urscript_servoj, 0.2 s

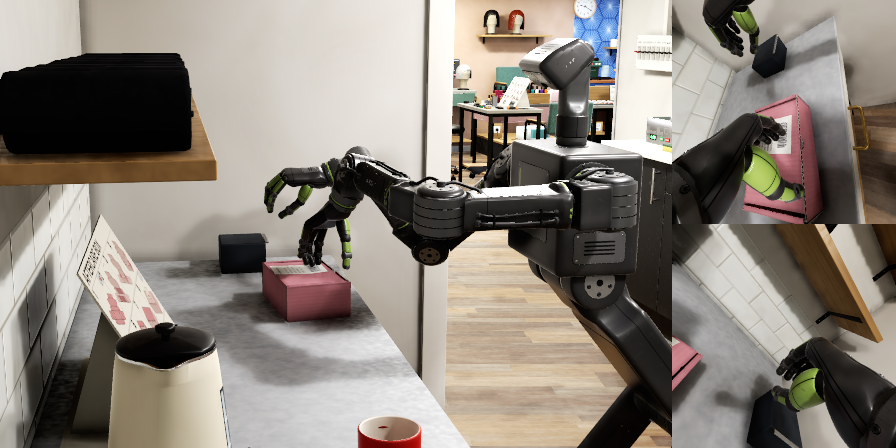R joints 33 35 -1 113 22 -73 5, 587 -355 173, 54 -19 -82, 84 11 53, 16, tips 15 31 124, 21 62 126, 4 62 125, -12 63 121, -27 64 110. L joints 88 4 -83 79 74 -68 19, 497 -133 100, 0 12 -99, -54 84 10, 79, tips 15 0 124, 21 -94 125, 4 -94 126, -13 -94 122, -28 -96 107. Torso joints 399. Base. Camera 815 1769 576, -17 -97 -20, -99 17 0
servoj([0.5741, 0.6102, -0.0251, 1.9689, 0.3895, -1.2680, 0.0803]) # right
rq_move(213) # right
set_thumb([0.015, 0.031, 0.124]) # right
set_index([0.021, 0.062, 0.126]) # right
set_middle([0.004, 0.062, 0.125]) # right
set_ring([-0.012, 0.063, 0.121]) # right
set_little([-0.027, 0.064, 0.110]) # right
servoj([1.5445, 0.0613, -1.4404, 1.3818, 1.2894, -1.1874, 0.3242]) # left
rq_move(44) # left
set_thumb([0.015, 0.000, 0.124]) # left
set_index([0.021, -0.094, 0.125]) # left
set_middle([0.004, -0.094, 0.126]) # left
set_ring([-0.013, -0.094, 0.122]) # left
set_little([-0.028, -0.096, 0.107]) # left
set_torso([0.399])
set_base([0.000, 0.000, 0.0000])

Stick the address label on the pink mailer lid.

servoj([0.5725, 0.6080, -0.0258, 1.9717, 0.3819, -1.2648, 0.0828]) # right
rq_move(214) # right
set_thumb([0.014, 0.032, 0.124]) # right
set_middle([0.004, 0.061, 0.125]) # right
set_little([-0.028, 0.065, 0.109]) # right
servoj([1.5340, 0.0647, -1.4610, 1.3955, 1.2814, -1.1694, 0.3398]) # left
rq_move(43) # left
set_index([0.021, -0.094, 0.126]) # left
set_middle([0.004, -0.095, 0.125]) # left
set_ring([-0.013, -0.095, 0.122]) # left
set_torso([0.398])
